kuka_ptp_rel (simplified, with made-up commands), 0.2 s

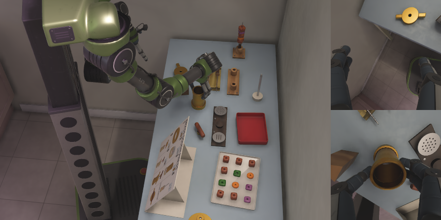R joints -37 23 57 -142 82 -96, 453 137 844, 2 -3 -100, 60 -80 4, 47, tips 0 -31 143, 12 33 146, -12 35 146. L joints 70 -33 133 29 -113 22, 228 384 965, 38 30 -87, 9 -95 -29, 126, tips 0 75 145, 12 -74 147, -12 -74 147. Torso joints 751. Base. Camera 89 -1247 2409, 9 64 -76, 98 -18 -3

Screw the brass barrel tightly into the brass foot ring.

R: PTP_REL {A1 -1.00, A2 -4.08, A3 6.07, A4 -4.05, A5 -12.10, A6 20.88}
R: GRIP(32.4)
L: PTP_REL {A1 0.11, A2 -0.04, A3 0.06, A4 0.00, A5 -0.06, A6 -0.09}
